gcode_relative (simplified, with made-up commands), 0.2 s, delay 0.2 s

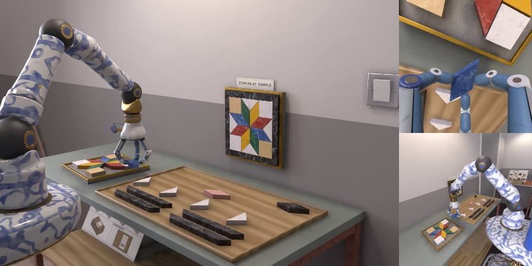R 514 129 59, 0 -1 -100, 97 -25 0, 39, tips 0 -31 133, 22 13 132, -22 13 132. Base. Camera -325 -1110 491, 67 71 -22, 73 -69 -2

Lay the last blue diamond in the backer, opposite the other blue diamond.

G91 G1 X-12.3 Y43.4 Z-4.8 A-0.3 B0.0 C-4.3 S24.2
